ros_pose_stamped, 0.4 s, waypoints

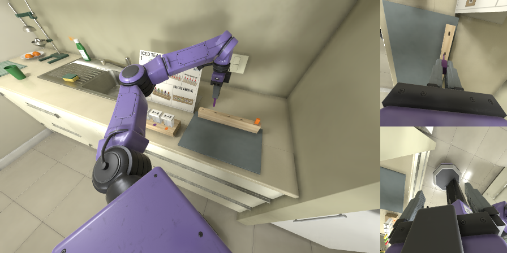R 327 -233 319, 0 0 -100, -57 -82 0, 94. L 552 343 190, 0 0 -100, 91 42 0, 12. Head 46 50. Camera 103 55 562, 44 47 -77, 72 -69 0
right_pose: {position: {x: 0.3274, y: -0.2329, z: 0.3192}, orientation: {x: -0.954, y: 0.300, z: 0.001, w: 0.002}}
right_gripper: {position: 0.0940}
left_pose: {position: {x: 0.5516, y: 0.3428, z: 0.1899}, orientation: {x: 0.541, y: 0.841, z: -0.001, w: 0.003}}
left_gripper: {position: 0.0121}
head: {pan: 0.809, tilt: 0.872}

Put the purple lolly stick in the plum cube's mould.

right_pose: {position: {x: 0.3274, y: -0.2325, z: 0.3194}, orientation: {x: -0.954, y: 0.300, z: 0.001, w: 0.002}}
left_pose: {position: {x: 0.4230, y: 0.4403, z: 0.1991}, orientation: {x: 0.541, y: 0.841, z: -0.002, w: 0.002}}
left_gripper: {position: 0.0081}
